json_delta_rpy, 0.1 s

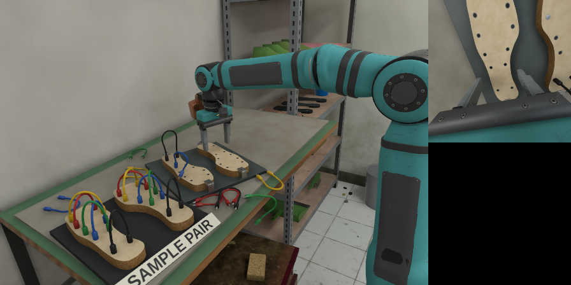R 629 -105 70, 0 -1 -100, 36 93 -1, 76. Camera 47 670 490, 56 -73 -39, -81 -58 -6

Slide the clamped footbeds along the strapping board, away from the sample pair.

{"arm": {"position": {"x": 0.2, "y": 0.1, "z": -7.9}}}
